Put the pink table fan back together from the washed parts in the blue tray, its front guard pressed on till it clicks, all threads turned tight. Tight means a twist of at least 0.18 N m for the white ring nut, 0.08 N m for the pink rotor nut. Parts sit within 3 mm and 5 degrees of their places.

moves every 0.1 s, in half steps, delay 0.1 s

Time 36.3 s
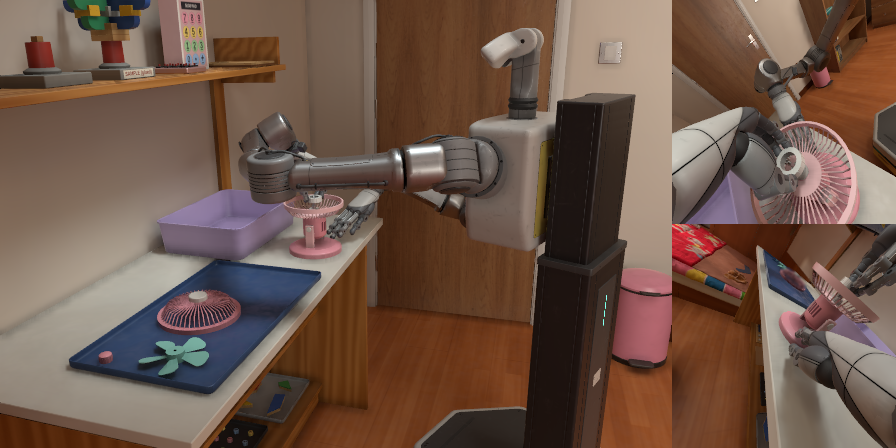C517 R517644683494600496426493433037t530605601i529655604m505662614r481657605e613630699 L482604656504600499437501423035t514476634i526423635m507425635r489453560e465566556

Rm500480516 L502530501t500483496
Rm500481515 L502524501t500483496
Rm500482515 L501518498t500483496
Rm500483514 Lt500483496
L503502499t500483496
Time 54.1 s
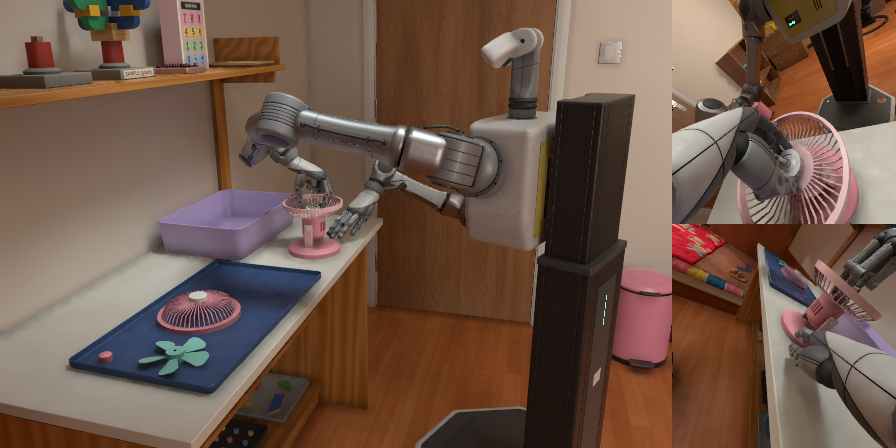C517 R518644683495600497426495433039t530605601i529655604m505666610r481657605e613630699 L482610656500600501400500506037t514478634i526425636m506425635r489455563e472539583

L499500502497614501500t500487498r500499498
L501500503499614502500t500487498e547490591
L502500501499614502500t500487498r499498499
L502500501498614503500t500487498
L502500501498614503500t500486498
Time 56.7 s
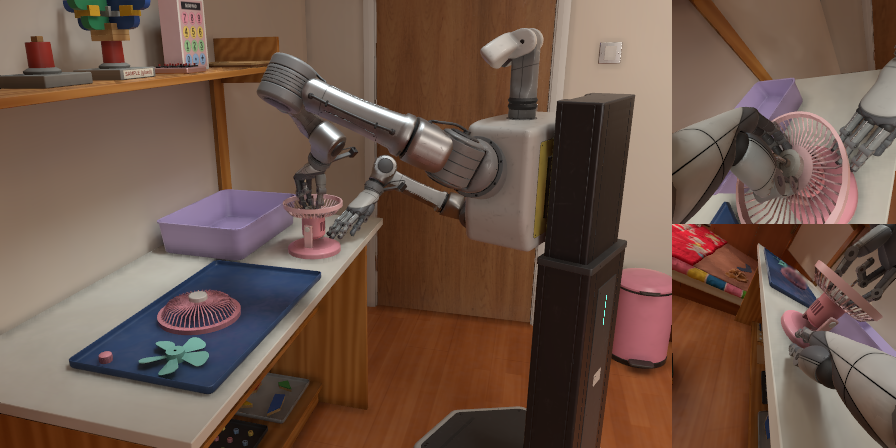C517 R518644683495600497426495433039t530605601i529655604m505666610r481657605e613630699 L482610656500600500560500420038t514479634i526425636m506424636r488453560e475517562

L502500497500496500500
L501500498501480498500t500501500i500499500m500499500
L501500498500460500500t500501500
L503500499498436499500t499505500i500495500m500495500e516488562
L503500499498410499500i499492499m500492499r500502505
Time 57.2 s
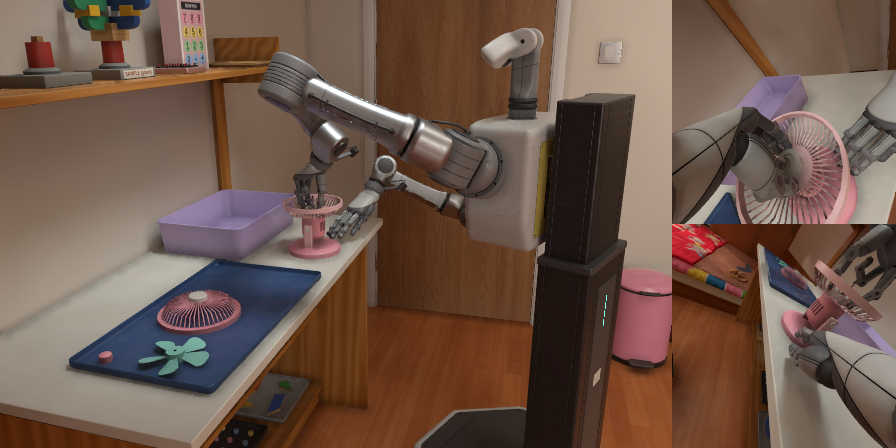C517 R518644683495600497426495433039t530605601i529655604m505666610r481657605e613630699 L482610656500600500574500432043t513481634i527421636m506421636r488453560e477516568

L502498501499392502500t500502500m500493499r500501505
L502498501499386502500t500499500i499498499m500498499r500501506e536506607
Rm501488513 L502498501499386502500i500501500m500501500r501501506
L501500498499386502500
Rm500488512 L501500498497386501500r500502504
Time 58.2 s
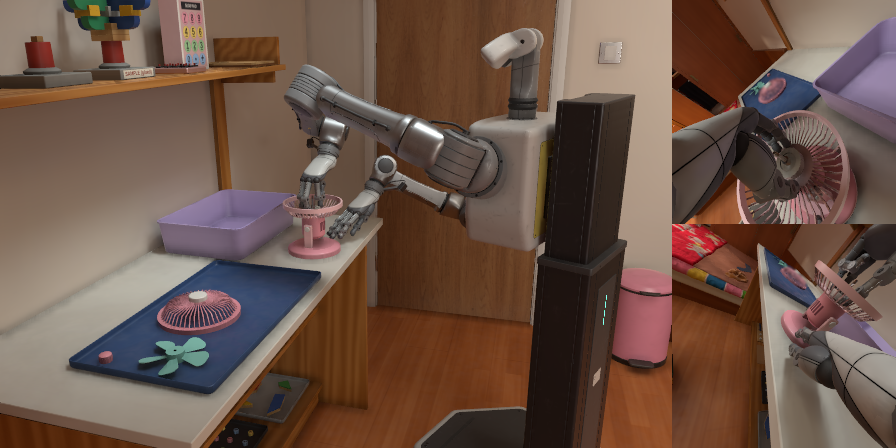C517 R518644683495600497426495433040t530605601i529655604m505666610r481657605e613630699 L482610656500600500532500595051t513483634i526416635m506416635r489457571e486528603

Rm500489511 L498500499500386500500
L498498499502388501500
L497500498503388499500
Rm500488511 L498500496503388499500e462528452
Rm500487511 L498500496501386498500
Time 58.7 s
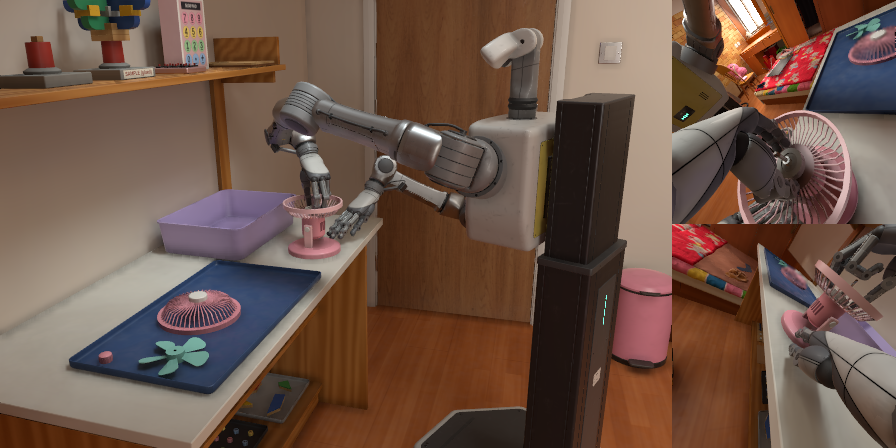C517 R518644683495600497426495433040t530605601i529655604m505666610r481657605e613630699 L482610656499600500436500576051t513483634i526416635m506416635r489457571e480536597

Rm500487512 L499500497501386498500
Rm500486513 L499500497503386499500
Rm500488512 L499500497503386499500
L499498497504386498500
L499498497506386499500
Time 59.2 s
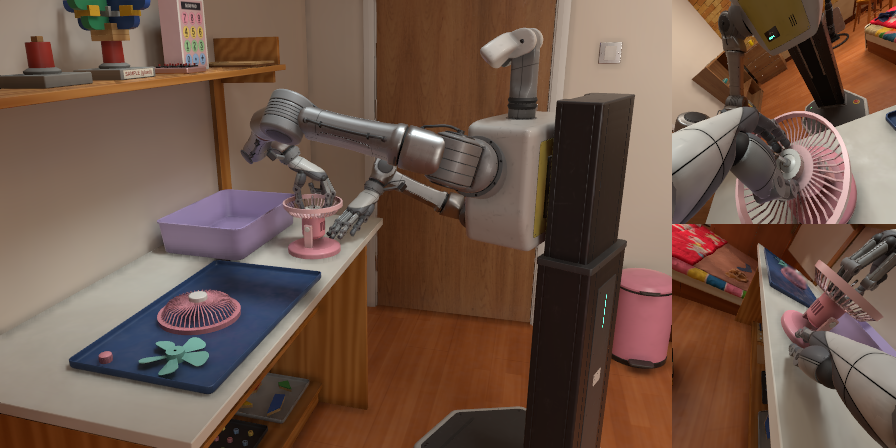C517 R518644683495600497426495433039t530605601i529655604m505666609r481657605e613630699 L482610656499600498401499485051t513483634i526416635m506416635r489457571e471535574

L499498497504398501500
Rm500488513 L501496498503416499500
Rm501487513 L502496501503444499500
Rm501486514
Rm501487513 L500500500502494501500
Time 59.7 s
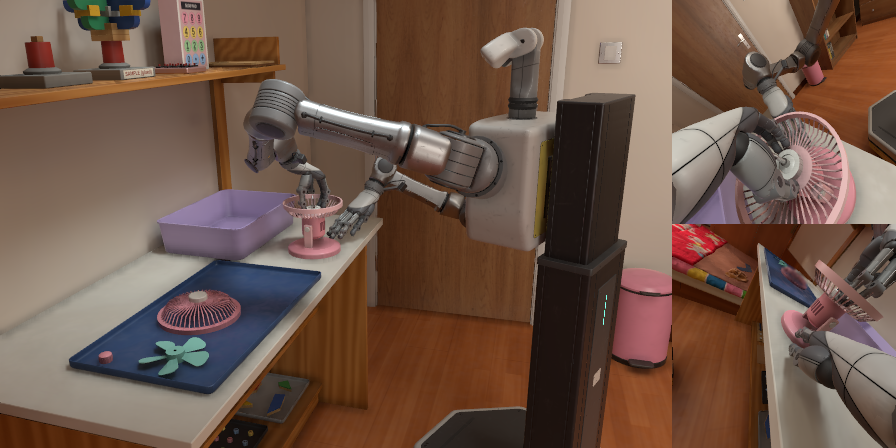C517 R518644683495600497426495433039t530605601i529655604m504666610r481657605e613630699 L482610656500600499437500423051t513483634i526416635m506416635r489457571e470529559

hold
hold
hold
Lt501497500i500504500m500503500
Lt501495500i500505500m500505500
Li500505500m500505500
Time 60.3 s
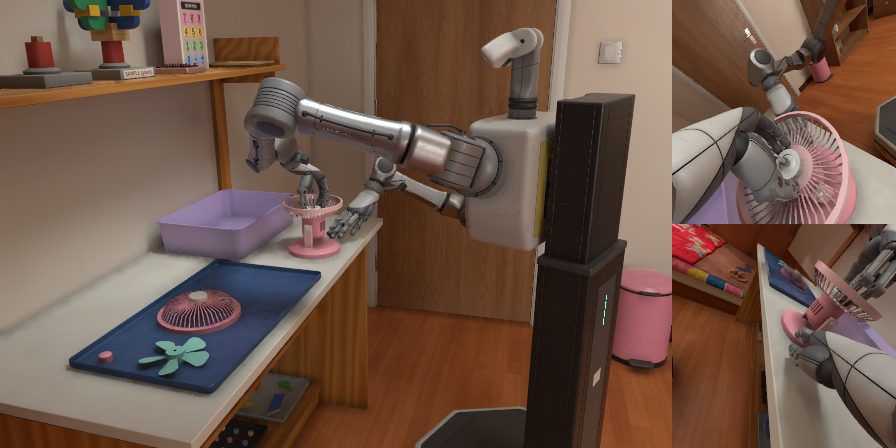C517 R518644683495600497426495433039t530605601i529655604m505666610r481657605e613630699 L482610656500600500437500422047t513481634i526418635m506417635r489457571e470529559

Lt501496500i500505500m500505500
Lt500501500i500505500m500505500
Li500501500m500502500
Lt500493499i499503499m500503499r500500499
Lt501484497i499507498m500506497r500500497
Lt502479496i499510498m500509497
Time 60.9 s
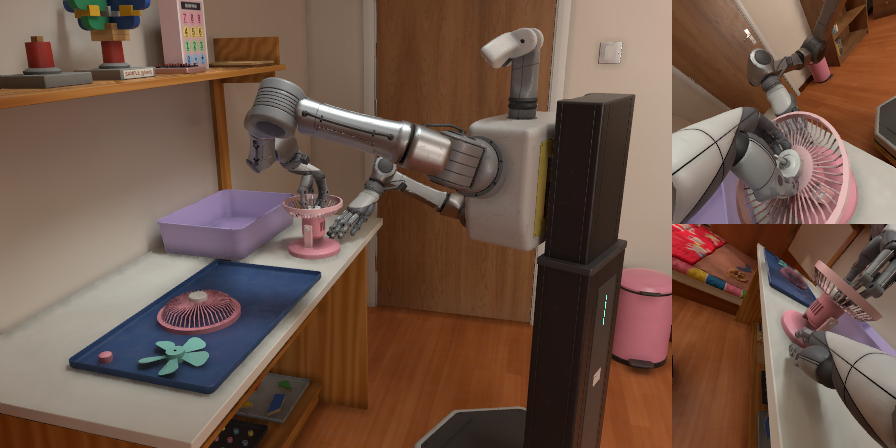C517 R518644683495600497426495433039t530605601i529655604m505666610r481657605e613630699 L482610656500600500437500422038t514477634i526423635m507423635r489456569e470529559

Rm500487512 Lt501481496r500500497
L501498498500514500500t501480496i499511498m500510497r500500497
L500500500500538500500t501481496r500500497
L499500502500566500500t501481496r500500497
L500500500500592500500t501481495r500499497e504532578
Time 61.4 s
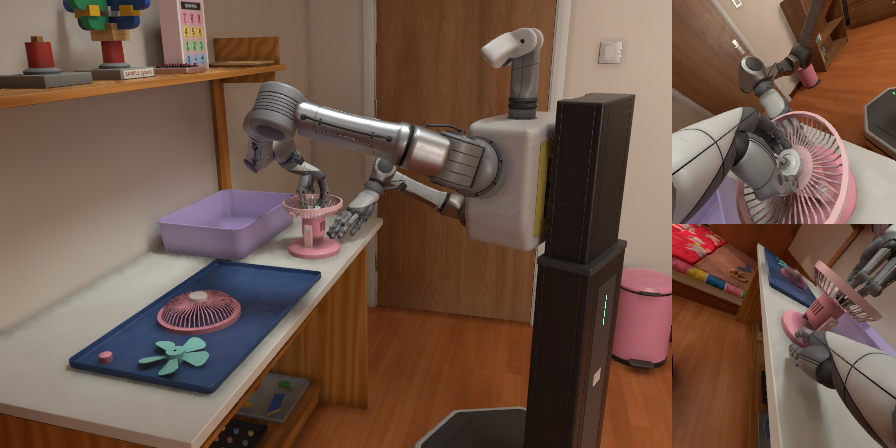C517 R518644683495600497426495433039t530605601i529655604m504665610r481657605e613630699 L482610656500600500415500448037t514477634i526423635m507423635r489456564e469533563

L500500500500608500500t501481495r500499497
L499500502500614500500t501481495r500499497
L499500502500614500500t501481496r500499498
L502500501499614502500t501481496
L502500501499614502500t501481496r500498499
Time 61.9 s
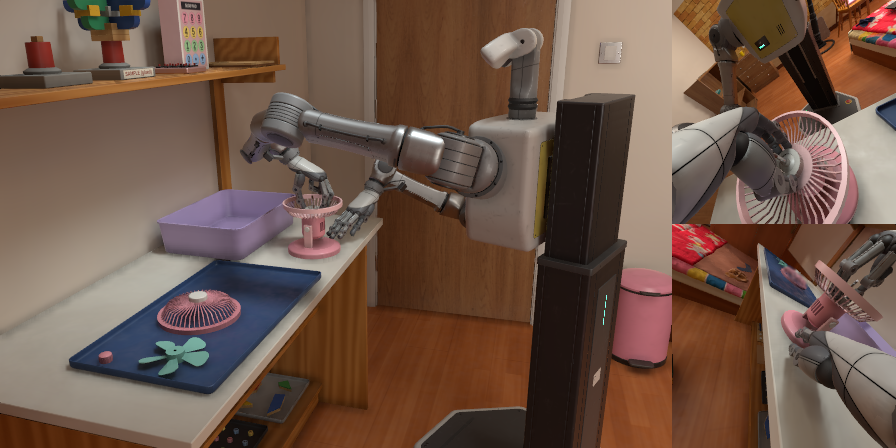C517 R518644683495600497426495433039t530605601i529655604m504665610r481657605e613630699 L482610656501600501411500545037t514477634i526423635m507423635r489455561e474539588

L502500501499614502500t501481496e546490588
L502500501498614503500t501481496
Rm501487513 L502498501498614503500t501481496
L502500501499614502500t501481495
Rm501488513 L502500501499614502500t501481495
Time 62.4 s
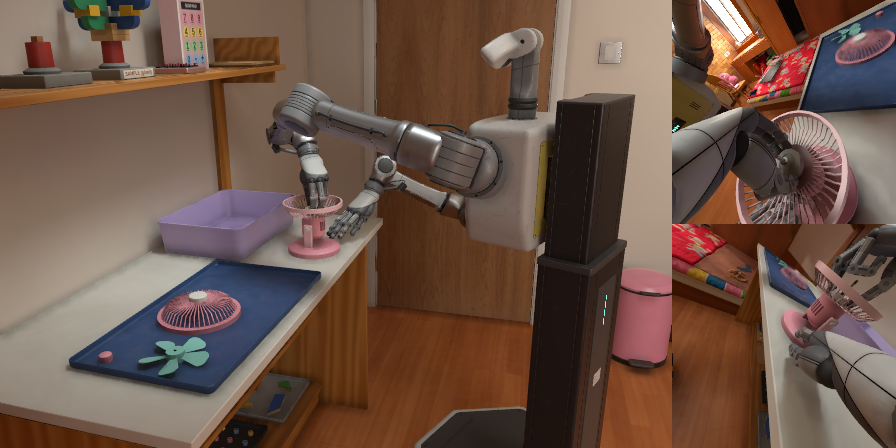C517 R518644683495600497426495433039t530605601i529655604m505666610r481657605e613630699 L482610656501600500481500598037t514476634i526423635m507423635r489453560e484533603

L502500501501614503500t501481495
L502500501502616501500t501481496e516448494
Rm500486513 L502498501500616500500t501482496
L503498499500614500500t501482496
L503500499502614501500t501482496
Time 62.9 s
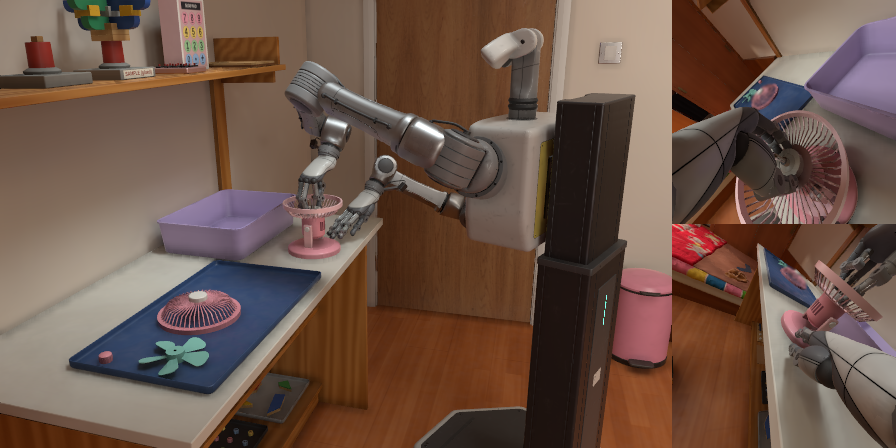C517 R518644683495600497426494433039t530605601i529655604m505665611r481657605e613630699 L481610656500600499574500567037t514476634i526423635m507423635r489453560e486521599

Rm500488512 L503500499502614501500t501481496
L503498499500616500500t501481496e480468430
L501498498501616498500t501481496
Rm500488512 L501500498501614498500t501481496
Rm500488511 L501500498501614498500t501481495e467502400
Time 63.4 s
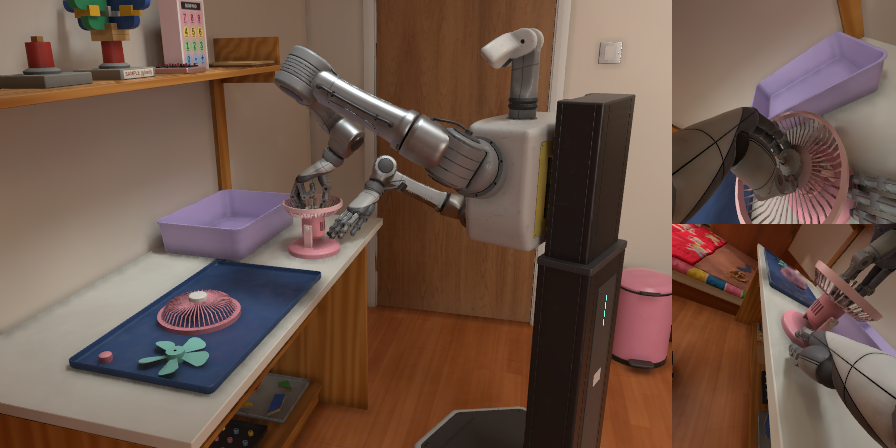C517 R518644683495600497426495433039t530605601i529655604m505666610r481657605e613630699 L481610656500600499596500472037t514476634i526423635m507423635r489453560e480514579

L501500498503604499500t501481495
Rm501488512 L501498498503586499500t501481496
L499498497503556499500t501481496
L498498496503526499500t500481496
Rm500487513 Lt500481496i499508498
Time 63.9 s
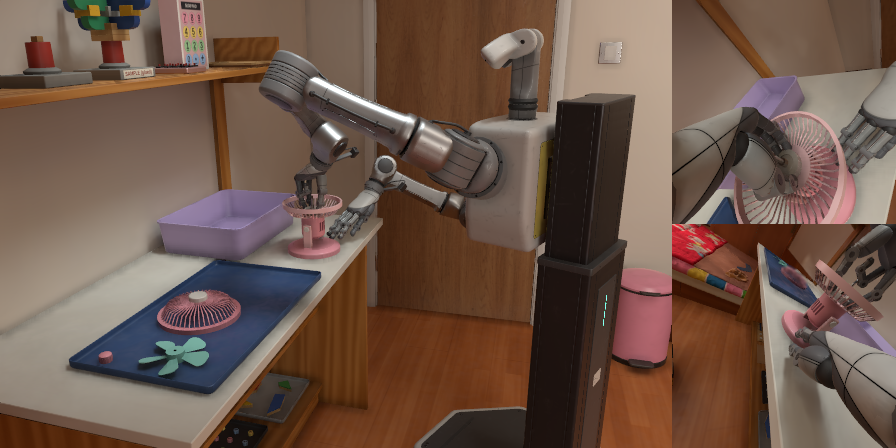C517 R518644683496600497426495433040t530605601i529655604m505666609r481657605e613630699 L482610656500600500561500421035t514476634i526425635m506423635r489453560e476516564

Lt500482496
Rm500486513 Lt500482496
L497500498t500491498i499504499m500505499
L497500498500504500500t500500501i499500500m500501500
Rm500486513 Lt500501500i500499500m500499500
L499502497
Rm500486514 Lt500499499i500499500m500499500
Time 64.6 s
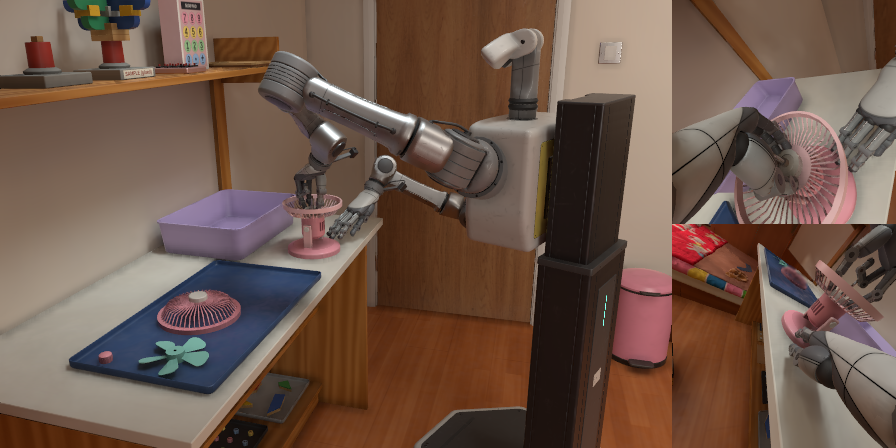C517 R518644683496600497426495433039t530605601i529655604m505666610r481657605e613630699 L482610656500600500560500420040t514479634i526424635m506422635r489453560e476516563

Rm500486514 L501500498t500500499i500499500m500498500
L500482500t499504500i500495500m500495500
L500452500t499505500i500492500m500495500r500502505e509476487
L498426492500496500500t499503500i499494500e514464473
L493414478500490500500i499498500m501499500r500501506e516462460
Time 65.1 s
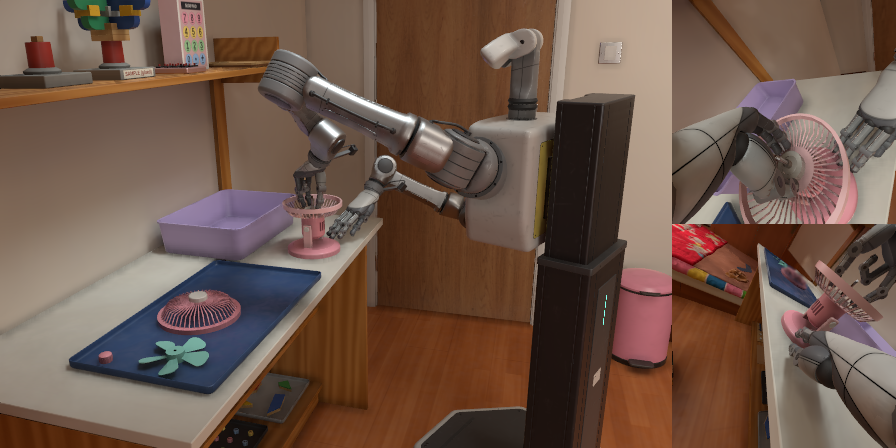C517 R518644683495600497426495433039t530605601i529655604m505666610r481657605e613630699 L481602656499600500561500421051t513483634i526416635m506416635r489455564e477512560

L480432448502476501500t500499500r500501506e514470444
L465466410503456502500e510480429
L454492383508442506500r500501503e508490421
L452500375512438511500r500501502e508498418
L452502375514438515500e508506421
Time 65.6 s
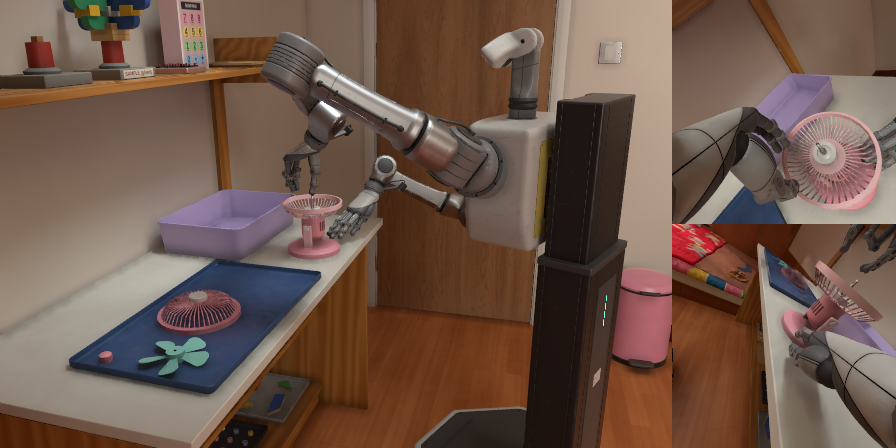C517 R518644683495600497426495433039t530605601i529655604m505666610r481657605e613630699 L472593633495600506586507450050t513482634i525416635m507416635r489456571e480507540

L452504375516438519500e507514427
L452506375518436520500e507518434
L454508376518436520500e505522440
L454508376516438519500e506526446
L453510378513438516500
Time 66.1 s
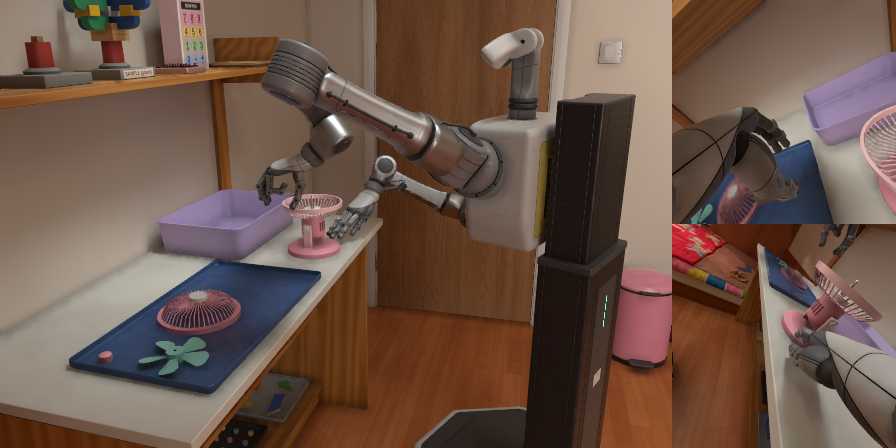C517 R518644683495600497426495433039t530605601i529655604m505666610r481657605e613630699 L460594604476596514597524499050t513482634i525416635m507416635r489457571e483512520

L453510378509438511500
L452510379508438506500
L450510378507438500500
Rm500487513 L450514378507438500500
L449520380505438496500e516524455
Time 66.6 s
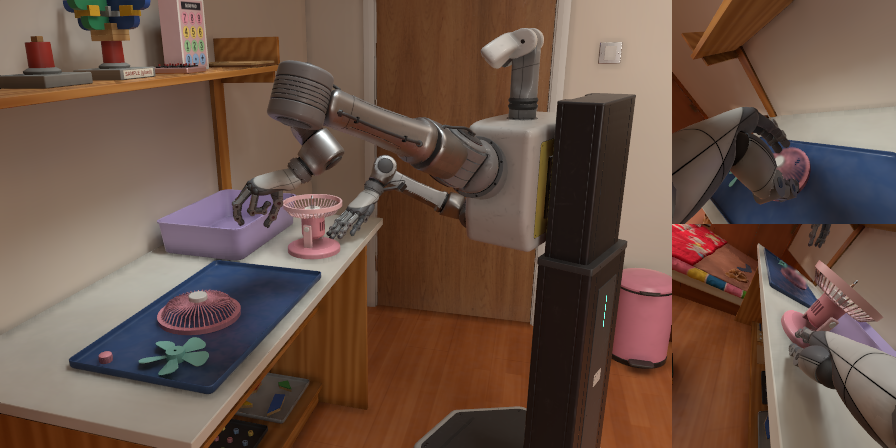C517 R518644683495600497426495433039t530605601i529655604m505665610r481657605e613630699 L446597569465593506578526556050t513482634i525416635m507416635r489457571e487521503

L448524382507438490500e517520465
L448526382506438485500
L446528380506438480500
Rm500487512 L446528380506438477500
L448526382506438477500
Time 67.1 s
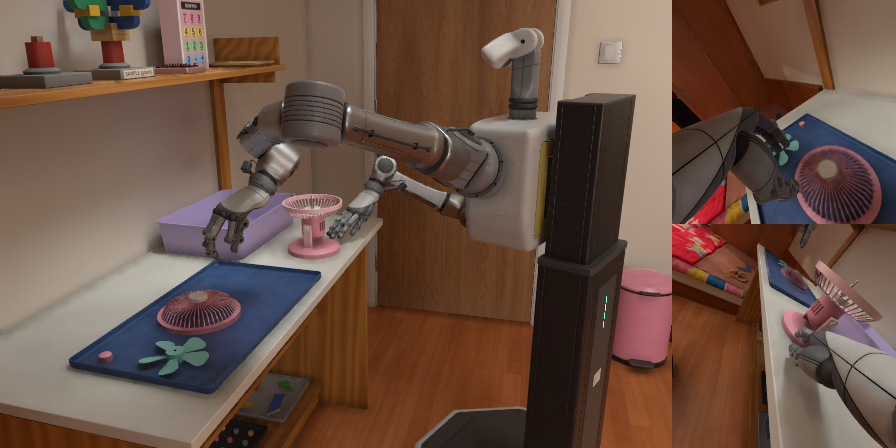C517 R518644683495600497426495433039t530605601i529655604m505666610r481657605e613630699 L434604541477597496544514589050t513482634i525416635m507416635r489457571e491527494

L448532384506438477500
L451544388505436479500
L453558395504438483500e462522537
L458570403502440489500e455534544
L467574421501450496500
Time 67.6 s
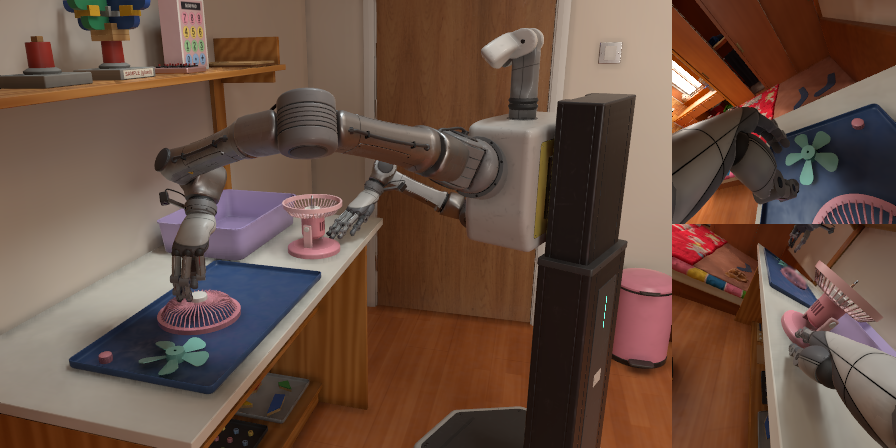C517 R518644683495600497426495433039t530605601i529655604m505665610r481657605e613630699 L422616512499600495491505599050t513482634i525416635m507416635r489457571e485532499

L481568450498468499500
L491548477499484502500
Rm500488512 L498522492
hold
hold
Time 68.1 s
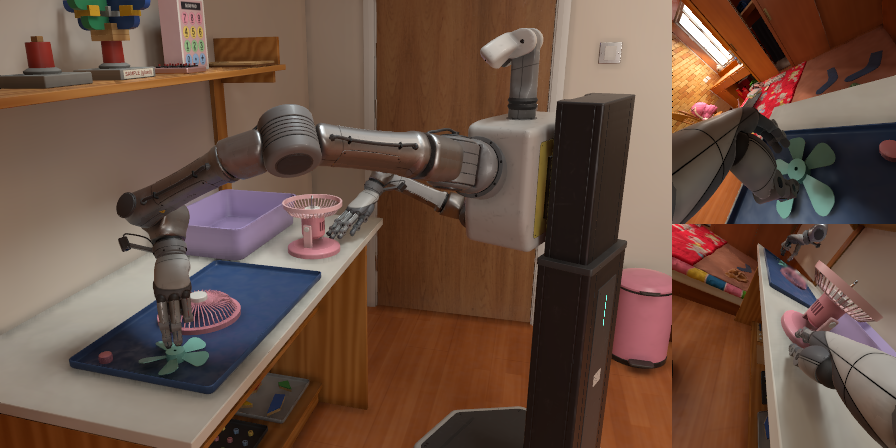C517 R518644683495600497426495433039t530605601i529655604m505665610r481657605e613630699 L418629503502600495470505595050t513482634i525416635m507416635r489457571e480538505

hold
hold
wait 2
L502496504
hold
hold
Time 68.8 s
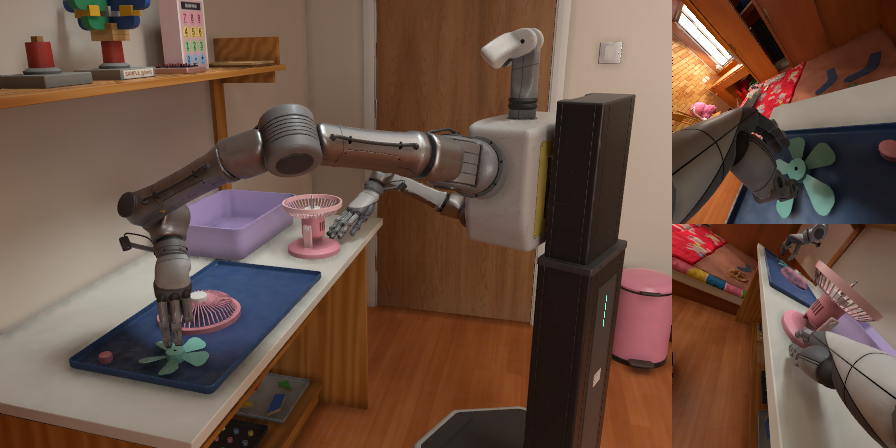C517 R518644683495600497426495433039t530605601i529655604m505666610r481657605e613630699 L418629503502600495470505595050t513482634i525416635m507416635r489457571e480537505

hold
L503518499
L506538499e489522509
L504542501e489526509
L503532499
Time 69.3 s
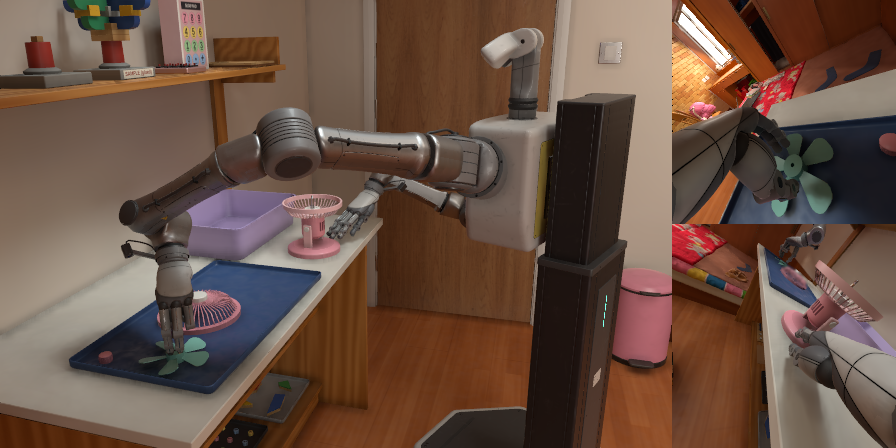C517 R518644683495600497426495433039t530605601i529655604m505666610r481657605e613630699 L418636503502600495470505595050t513482634i525416635m507416635r489457571e479541506

L503516499
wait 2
Lt500499500i500502500m500502500
Lt501496500i500505500m500505500
hold
Lt501496500i500505500m500505500
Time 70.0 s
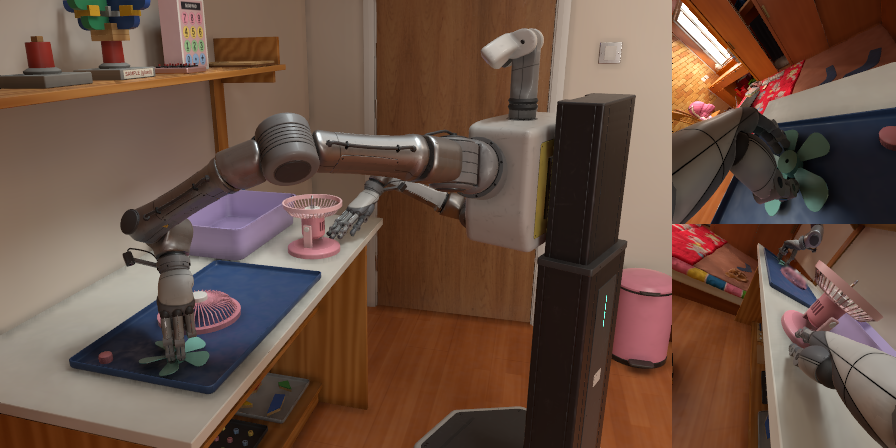C517 R518644683495600497426495433039t530605601i529655604m505666610r481657605e613630699 L418637503502600495470505595045t514480634i525419635m507420635r489457571e478542506

Lt501497500i500505500m500505500
Lt500497500i500505500m500505500
Lt500497500i500505500m500505500
Lt500497500i500506500m500505500
Lt501497500i500505500m500505500
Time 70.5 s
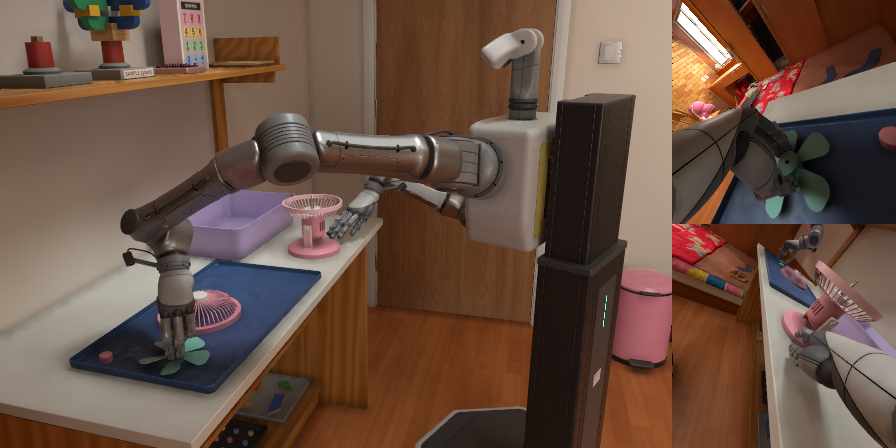C517 R518644683495600497426495433039t530605601i529655604m505666610r481657605e613630699 L418637503502600495470505595033t514476634i526425636m507427635r489457571e478542506

Lt500500501i500506500m499500500
Rm499488512 Lt500501500i500506500m500499500
Lt500496499i499502499m500503499
L502500501500500500500t501487497i499504498m500507498r500499497
Rm500487512 Lt502479495i498507497m500510496r500500497
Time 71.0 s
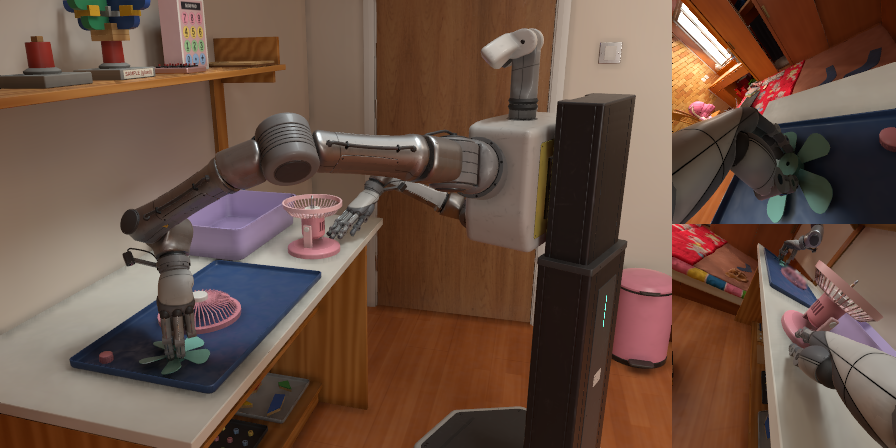C517 R518644683495600497426495433039t530605601i529655604m504666610r481657605e613630699 L418637503502600495470505595030t514476634i526429636m507429635r489457571e478542506

L502494501t502482496i499508498m500508497r500500497
L502472501t501482496i499508498m499509497r500500497
L502448501t501482496m499509497r500500497
Rm499487512 L503434499t501482496r500500497
L503436499t501481495i499509497m500510496r500499497
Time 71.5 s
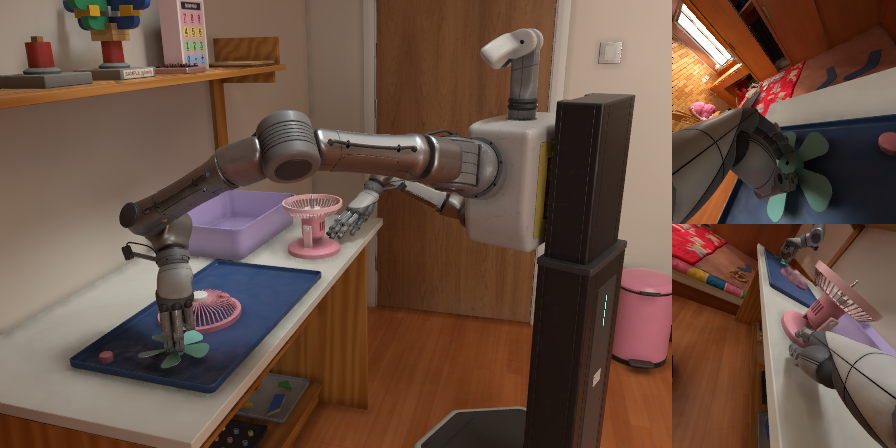C517 R518644683495600497426495433039t530605601i529655604m505665610r481657605e613630699 L418630503502600495470505595028t515474634i526430635m506430635r489456566e481538503

Rm500487513 L502458501t501480495r500499497
Rm500486513 L500482500t501480495r500499497
Rm500487513 Lt501480495
Lt501480495r500499498
L502494504t501480495i498508498
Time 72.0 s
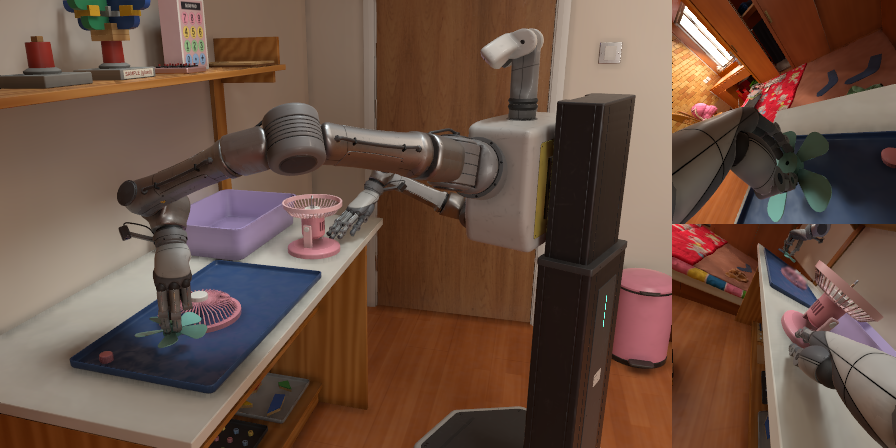C517 R518644683495600497426495433039t530605601i529655604m505665610r481657605e613630699 L418623503502600495470505595027t515474634i526430635m507430635r489455562e482537502

L507470515499500497500t501480495r500499499
L513442531t501480495
L524424557499500497500t501480495i499509498
Rm500488513 L533418579t501481495
L541428596t501481495
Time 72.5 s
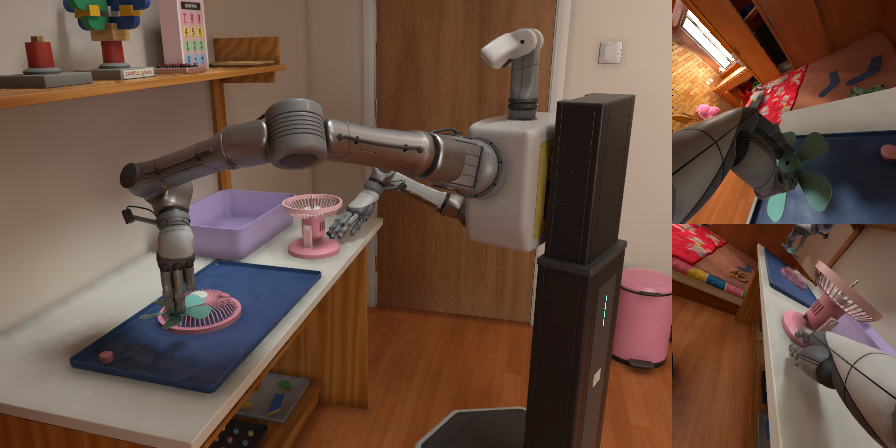C517 R518644683495600497426495433039t530605601i529655604m504665610r481657605e613630699 L422611511503600495470506595027t515473634i526430635m507430635r489454560e484532501

L544442606t501480494
Rm500485514 L548458613t501480494e482480541
Rm500484515 L550470617499500497500t501480494
Rm500485514 L551476620t501481495
Rm500487512 L551478620t501481495
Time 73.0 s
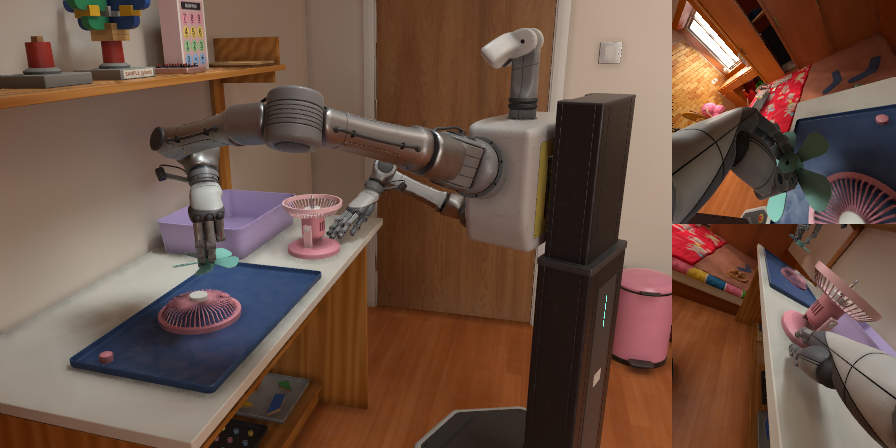C517 R518644683495600497426494433039t530605601i529655604m505665611r481657605e613630699 L433599539503600494470506595027t515473634i526430635m507430635r489454560e480528510

L551480620t501481495e476478573
Rm500488511 L551480620t501481495e478474582
Rm500489510 L551482620t501481495e481468591
L553486621t501481495e483472595
L553488621t501481495e485482596
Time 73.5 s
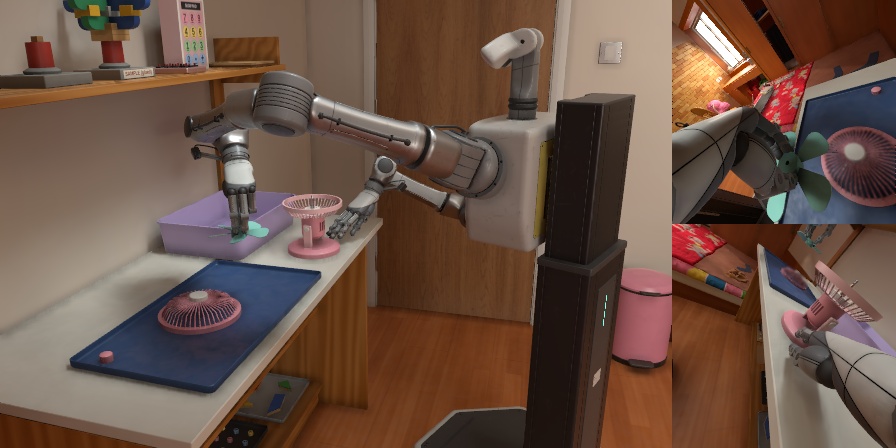C517 R518644683495600497426495433039t530605601i529655604m505666610r481657605e613630699 L447594573503600494470507595027t515473634i526430635m507430635r489454560e475521530

L553490621t501481495e488488601
L551492620t501481495e497480610
Rm499488512 L553492621t501481495e501484612
L553492621t501481495e503494612
L553494621t501481495
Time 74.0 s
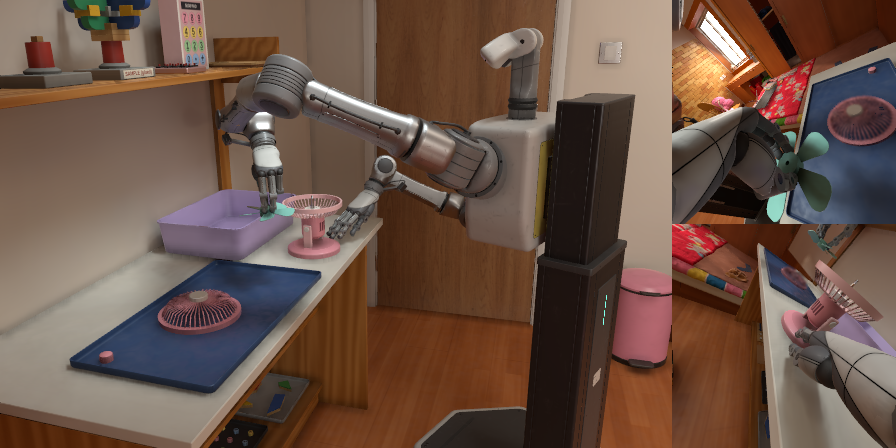C517 R518644683496600497426495433039t530605601i529655604m505666610r481657605e613630699 L459592601504600494470507595027t515473634i526430635m507430635r489454560e474517557

L551496620t501481495
L551498620t501481495
L553500621t501481495e529510617
L553502621502502501500t501481495e541504623
L551502620502502501500t501481495e546512619
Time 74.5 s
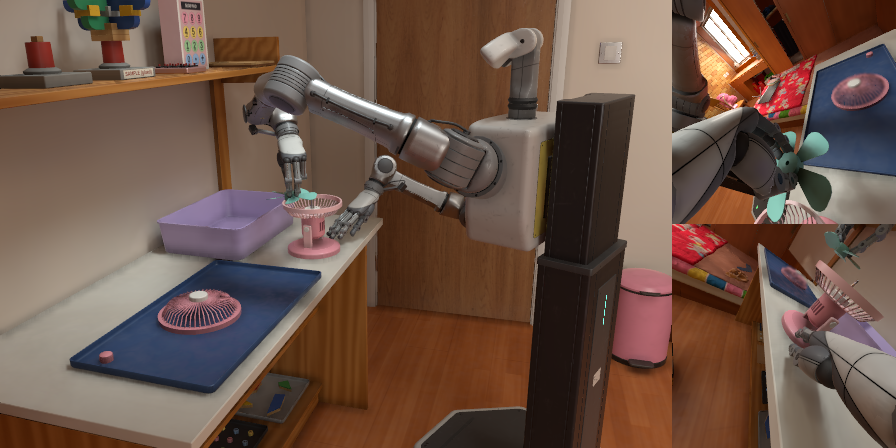C517 R518644683496600497426495433039t530605601i529655604m505666609r481657605e613630699 L472591632504600494470507595027t515473634i526430635m507430635r489454560e480519586

L548502613t500481495e545526611
Rm500487513 L540512590t500481495
L528520561t500481495
L514518529t500481495
Lt500481495
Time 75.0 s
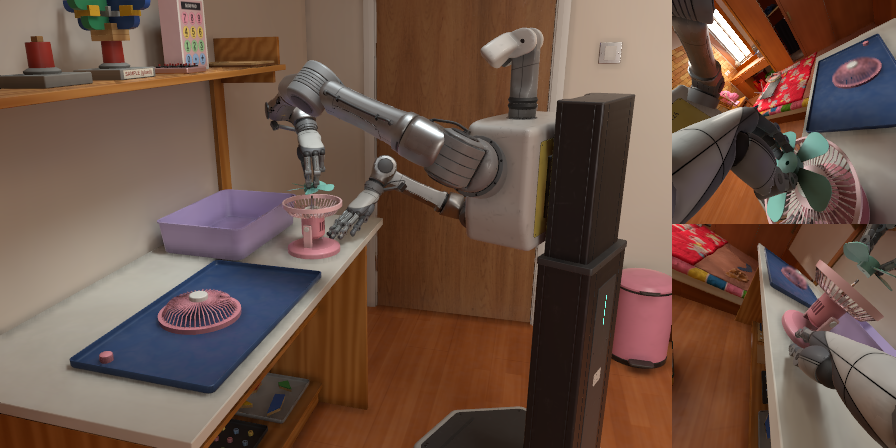C517 R518644683496600497426495433040t530605601i529655604m505666609r481657605e613630699 L481593655504600494471507595027t515473634i526430635m507430635r489454560e488524605

Rm500487514 Lt500481495
Lt500481495
Lt500481495
Rm500488512 Lt500481495
Rm500487513 Lt500481495
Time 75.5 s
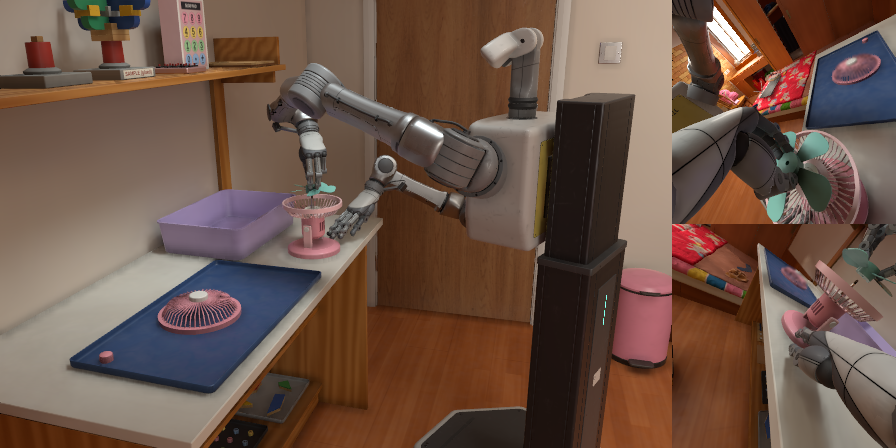C517 R518644683495600497426495433039t530605601i529655604m505666610r481657605e613630699 L482594656503600494471506595027t515473634i526430635m507430635r489454560e488524605

Lt500481495
Rm500488512 Lt500481495
Rm500487512 Lt500481495
Lt500481495
Rm500488511 Lt500481495
Rm500486513 L499500497t500481495
Rm500486513 L498500496t500481495
Lt500481495
Lt500481495
Lt500481495
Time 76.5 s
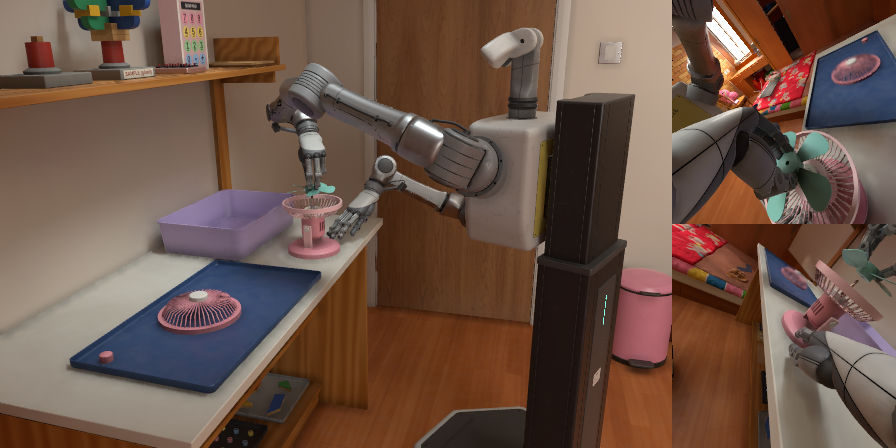C517 R518644683495600497426495433039t530605601i529655604m505666610r481657605e613630699 L481594656503600494471506595027t515473634i526430635m507430635r489454560e488525604

Lt500481495
L501500498t500481495
L504502498499500502500t500481495
L504506498t500481495
L501512498t500481495
L499516497t500481495
L499514497t500481495
L501510498t500481495
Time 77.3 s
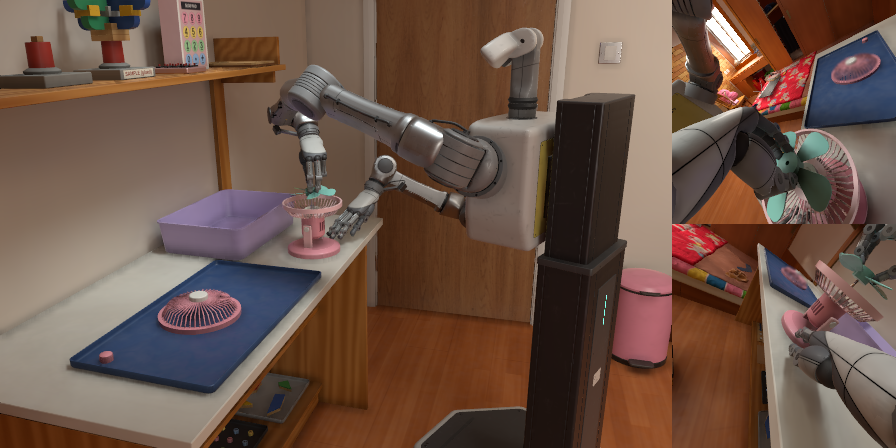C517 R518644683496600497426495433039t530605601i529655604m505666610r481657605e613630699 L481597655503600494471507595027t515473634i526430635m507430635r489454560e488526605

Lt500481495
Lt500481495
Lt500481495
Rm500487514 Lt500481495
Lt500481495
Lt500481495
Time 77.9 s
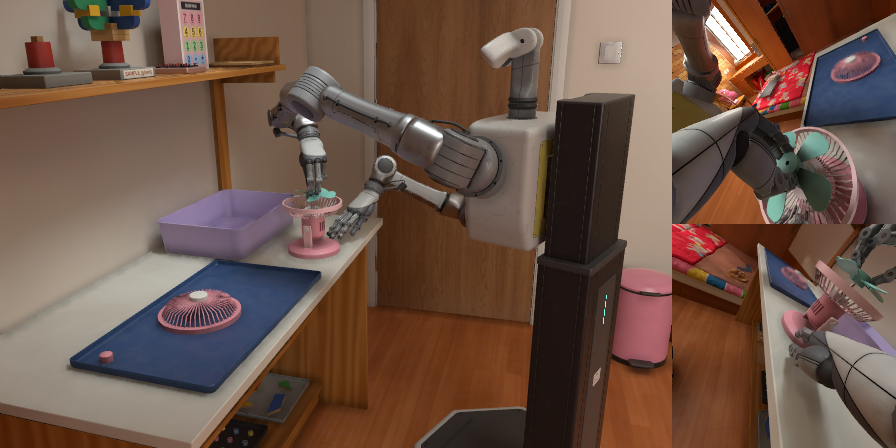C517 R518644683495600497426495433039t530605601i529655604m505666610r481657605e613630699 L482598656503600494471507595027t515473634i526430635m507430635r489454560e488526605

Rm500485514 Lt500481495
Rm500486513 Lt500481495
Rm500484514 L499500497t500481495
Rm500487512 L499502497t500481495
L499508497499500502500t500481495
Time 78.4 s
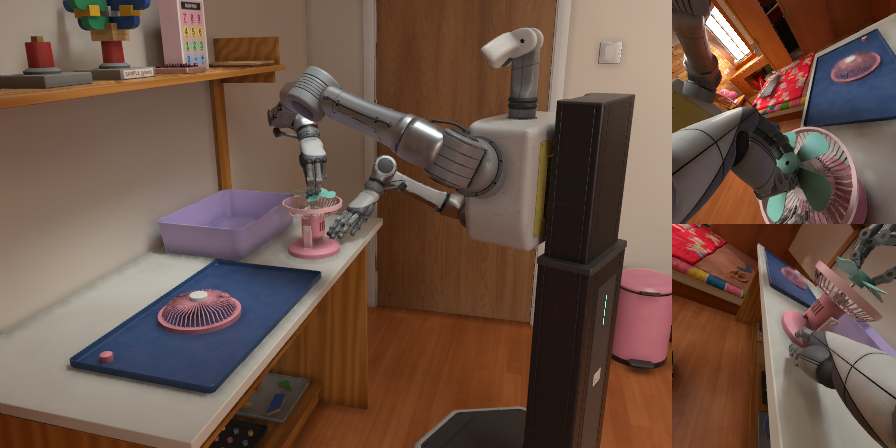C517 R518644683495600497426495433039t530605601i529655604m505665610r481657605e613630699 L481598655503600494471507595027t515473634i526430635m507430635r489454560e488526605

L501520498t500481495
L501528498t500481495
L499530497t500481495
L499516497t500481495
Lt500481495
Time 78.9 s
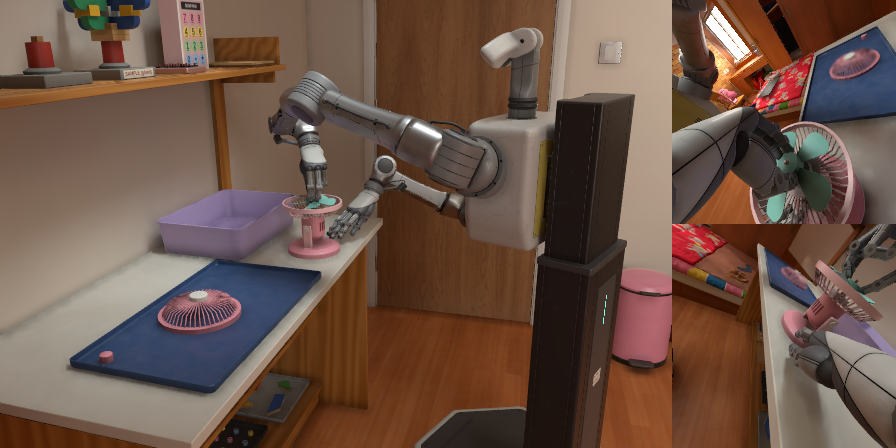C517 R518644683495600497426495433039t530605601i529655604m505666610r481657605e613630699 L481603655502600493471507595027t515473634i526430635m507430635r489454560e487529606

Lt500481495
Lt500481495
Lt500481495
Lt499481495
Lt499481495
Lt499481495
Lt499481495
Lt500490498i499504499m500505498
L499502497t500499500i500501500m500501500
Lt500501500i500499500m500499500
hold
Lt500500499i500499500m500499500
Lt500501500i500498500m500499500
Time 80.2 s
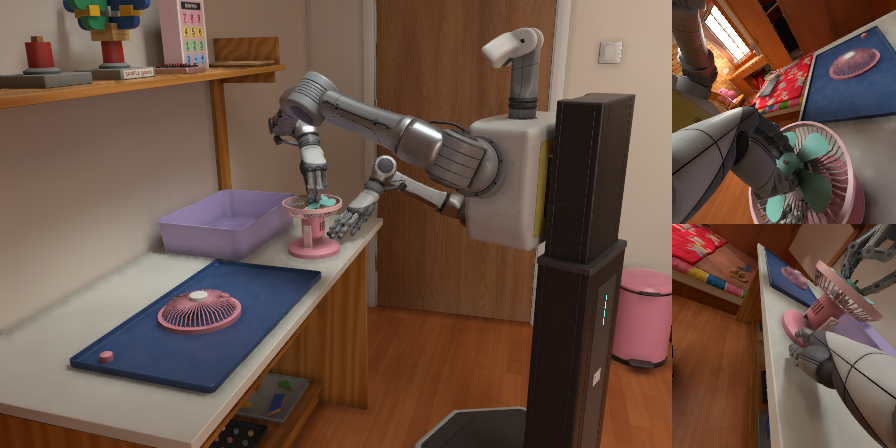C517 R518644683496600497426495433039t530605601i529655604m505666610r481657605e613630699 L481603655502600493471507595031t514476634i526429635m507428635r489454560e487529606

L499484497t499504500i500494500m500494500r500500501
L498454496500498500500t499506500i500489500m500490500r500502505
L485442473504484501500t499504500i499492500m500492500r500503507
L464456436510460507500t500501500i499497500m500497500r500502507e465464420
L442478401518442512500t500498500r500500505e448462372
